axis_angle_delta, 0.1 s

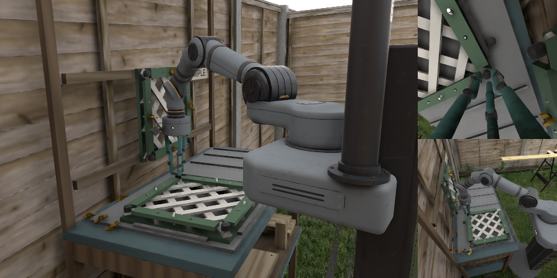R 661 -200 75, 0 0 -100, 88 48 0, 29. Base. Camera -196 720 476, 60 -77 -22, -79 -61 -1

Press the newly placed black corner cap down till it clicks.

position: 0.0 0.0 -0.2
